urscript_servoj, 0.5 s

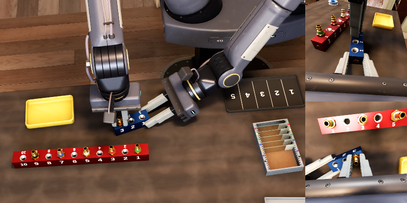R joints 32 28 17 96 -33 56 5, 454 -373 47, 0 0 -100, -5 -100 0, 16. L joints -37 70 3 93 138 31 5, 432 -305 19, 24 -88 -41, -96 -27 0, 30. Torso joints 462. Camera 1127 -317 1074, -57 2 -82, 9 100 -3
servoj([0.5510, 0.4831, 0.2983, 1.6795, -0.5772, 0.9706, 0.0810]) # right
rq_move(218) # right
servoj([-0.6511, 1.2247, 0.0556, 1.6172, 2.4015, 0.5429, 0.0951]) # left
rq_move(186) # left
set_torso([0.462])

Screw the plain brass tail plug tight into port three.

servoj([0.3840, 0.4695, 0.0728, 1.6788, -0.4597, 0.9288, 1.1395]) # right
rq_move(255) # right
servoj([-0.6488, 1.2246, 0.0573, 1.6180, 2.3944, 0.5435, 0.0958]) # left
rq_move(254) # left
